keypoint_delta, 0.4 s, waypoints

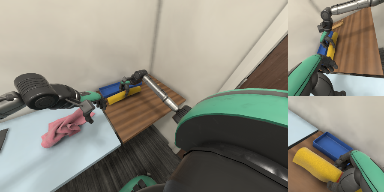R -109 465 528, -16 98 -14, -71 -2 70, 33, tips 17 21 125, 21 70 126, 4 68 125, -13 65 122, -28 64 110. L -170 345 252, 0 100 -1, -31 -1 -95, 60, tips 15 -9 124, 21 -84 126, 4 -84 125, -12 -84 122, -28 -87 109. Base. Head -41 37. Camera 1303, 6 67 74, 100 -8 0

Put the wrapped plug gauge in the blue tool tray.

R489454531488500511509501489t500530492i499482496m501491498r500496499l501498500 L500500499499499496502499505t500500500i500500500m500500500r500500500l500500500 B500500500
